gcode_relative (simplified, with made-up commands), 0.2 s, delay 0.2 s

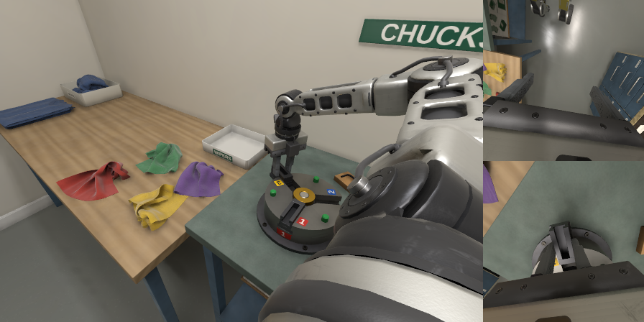R 319 -569 943, -1 1 -100, -49 -87 0, 32. L 357 188 1307, 0 0 -100, 0 100 0, 110. Base. Head -53 36. Camera 93 -70 1358, 49 -65 -58, -79 -61 0

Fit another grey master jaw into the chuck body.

T1 G91 G1 X-11.8 Y7.2 Z0.1 A0.0 B0.0 C0.0 S21.6
